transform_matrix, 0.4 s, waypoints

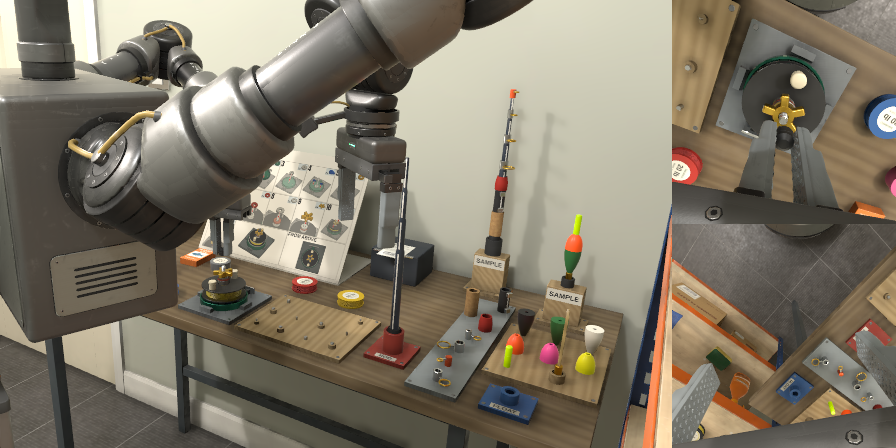R 355 -270 314, 0 0 -100, 26 97 0, 110. L 401 211 119, 0 -1 -100, -54 84 -1, 14. Camera -159 -835 561, 60 73 -31, 78 -62 4
right matrix: -0.965 0.261 -0.005 0.355 0.261 0.965 -0.003 -0.270 0.004 -0.004 -1.000 0.314; gripper: 0.110
left matrix: -0.841 -0.541 0.004 0.401 -0.541 0.841 -0.007 0.211 0.001 -0.008 -1.000 0.119; gripper: 0.014

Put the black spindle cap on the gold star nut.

right matrix: -0.966 0.260 -0.005 0.355 0.260 0.966 -0.003 -0.269 0.004 -0.004 -1.000 0.314
left matrix: -0.841 -0.541 0.005 0.403 -0.541 0.841 -0.009 0.211 0.000 -0.010 -1.000 0.089; gripper: 0.000
